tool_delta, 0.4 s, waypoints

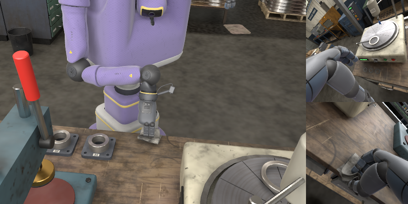R 31 697 826, 4 98 19, -13 20 -97, 15, tips 16 25 105, 26 55 105, 7 55 105. L 195 240 883, 0 100 1, -65 -1 76, 83, tips 17 11 104, 26 -92 107, 7 -92 107. Camera 718, 3 57 82, 100 -6 0

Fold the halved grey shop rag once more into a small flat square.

R499496502504499500524t500492501i500517501m500517501 L500500500500500500500
